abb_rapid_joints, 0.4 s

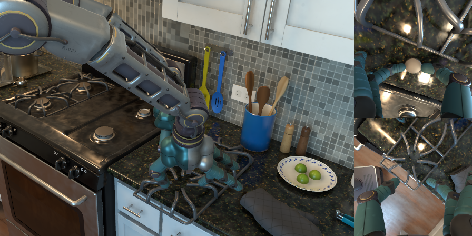R joints -12 63 -5 71 8 41 7, 846 74 130, 8 36 -93, 100 -8 5, 89, tips 0 -60 232, 37 164 207, 0 58 235, -37 164 207. L joints 14 66 -7 60 -18 45 60, 857 425 6, 7 2 -100, -41 -91 -5, 45, tips 0 38 209, 37 -148 219, 0 -35 211, -37 -148 219. Torso joints 275. Camera 638 -855 877, 16 86 -48, 99 -15 6
T_ROB_R: MoveAbsJ [-11.5,63.2,-5.3,71.4,7.8,40.8,6.8], vmax, fine, tool0;
T_ROB_R: g_MoveTo 89.2;
T_ROB_R: Set_thumb [0.0,-59.9,232.1];
T_ROB_R: Set_index [36.8,164.3,206.6];
T_ROB_R: Set_middle [0.0,57.6,234.8];
T_ROB_R: Set_ring [-36.8,163.6,206.8];
T_ROB_L: MoveAbsJ [14.4,66.3,-7.4,59.8,-17.6,44.9,59.8], vmax, fine, tool0;
T_ROB_L: g_MoveTo 44.6;
T_ROB_L: Set_thumb [0.0,38.3,208.8];
T_ROB_L: Set_index [36.8,-148.4,218.7];
T_ROB_L: Set_middle [0.0,-34.7,210.9];
T_ROB_L: Set_ring [-36.8,-148.4,218.7];
Set_torso [275.2];

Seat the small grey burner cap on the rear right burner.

T_ROB_R: MoveAbsJ [-11.5,63.2,-5.3,71.5,7.8,40.8,6.8], vmax, fine, tool0;
T_ROB_R: g_MoveTo 89.7;
T_ROB_R: Set_thumb [0.0,-60.0,232.1];
T_ROB_R: Set_index [36.9,163.3,207.2];
T_ROB_R: Set_middle [0.0,57.9,234.8];
T_ROB_R: Set_ring [-36.9,163.2,206.8];
T_ROB_L: MoveAbsJ [14.7,65.8,-6.5,60.1,-18.7,45.3,60.4], vmax, fine, tool0;
T_ROB_L: g_MoveTo 28.5;
T_ROB_L: Set_thumb [0.0,33.1,206.3];
T_ROB_L: Set_index [36.9,-148.0,218.9];
T_ROB_L: Set_middle [0.0,-26.6,208.5];
T_ROB_L: Set_ring [-36.9,-148.0,218.9];
Set_torso [274.0];
